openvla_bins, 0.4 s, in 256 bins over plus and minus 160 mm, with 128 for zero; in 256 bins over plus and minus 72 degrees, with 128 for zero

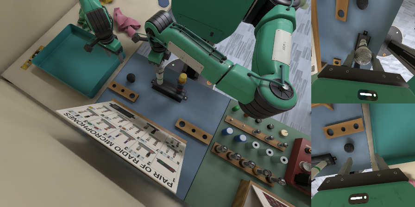R -207 -238 716, 3 34 94, -84 -50 21, 70. L 18 -175 639, 3 34 94, 42 -86 29, 51. Base. Camera 745, -4 -33 -94

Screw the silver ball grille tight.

128 128 128 128 128 128 162 128 128 128 131 156 207 95 128 128 128
